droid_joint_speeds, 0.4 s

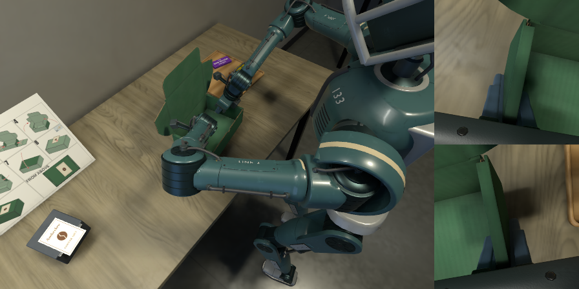R joints 89 28 -120 100 54 -57 91, 511 -113 53, 43 0 -90, -2 -100 -1, 9. L joints 93 26 -124 98 57 -53 88, 521 117 54, 43 -1 -90, -2 -100 -1, 9. Torso joints 430. Base. Camera 145 546 863, 29 -50 -81, -88 -48 -2

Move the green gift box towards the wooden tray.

[0.00, 0.00, 0.00, 0.00, 0.00, 0.00, 0.00, 1.00, 0.00, 0.00, 0.00, 0.00, 0.00, 0.00, 0.00, 1.00, 0.000, 0.014, -0.083, 0.052]
